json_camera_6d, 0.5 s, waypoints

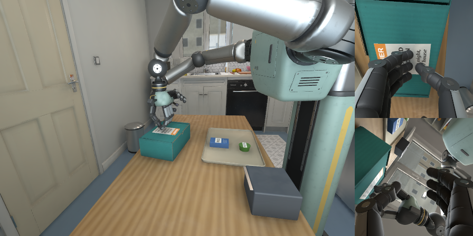R 0 -70 836, 53 32 -79, 53 -85 1, 45, tips 0 -32 145, 23 30 147, 0 30 147, -23 30 146. L -69 26 733, 4 95 32, -92 -9 37, 3, tips 0 12 145, 23 -10 147, 0 -9 147, -23 -9 147. Base. Camera 359, -4 -95 -32
{"right": {"position": [0.000, -0.070, 0.836], "rotation": [0.665, 0.423, 0.615, 0.529, -0.849, 0.012], "gripper": 0.045, "thumb": [0.000, -0.032, 0.145], "index": [0.023, 0.030, 0.147], "middle": [0.000, 0.030, 0.147], "ring": [-0.023, 0.030, 0.146]}, "left": {"position": [-0.069, 0.026, 0.733], "rotation": [-0.382, 0.308, -0.871, -0.924, -0.091, 0.372], "gripper": 0.003, "thumb": [0.000, 0.012, 0.145], "index": [0.023, -0.010, 0.147], "middle": [0.000, -0.009, 0.147], "ring": [-0.023, -0.009, 0.147]}, "base": [0.000, 0.000, 0.000]}

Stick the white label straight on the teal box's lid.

{"right": {"position": [-0.001, -0.069, 0.836], "rotation": [0.665, 0.422, 0.616, 0.528, -0.849, 0.012], "gripper": 0.045, "thumb": [0.000, -0.032, 0.145], "index": [0.023, 0.030, 0.147], "middle": [0.000, 0.030, 0.147], "ring": [-0.023, 0.031, 0.146]}, "left": {"position": [-0.075, 0.034, 0.738], "rotation": [-0.382, 0.307, -0.871, -0.923, -0.093, 0.372], "gripper": 0.005, "thumb": [0.000, 0.012, 0.145], "index": [0.023, -0.010, 0.147], "middle": [0.000, -0.010, 0.147], "ring": [-0.023, -0.010, 0.147]}, "base": [0.000, 0.000, 0.000]}
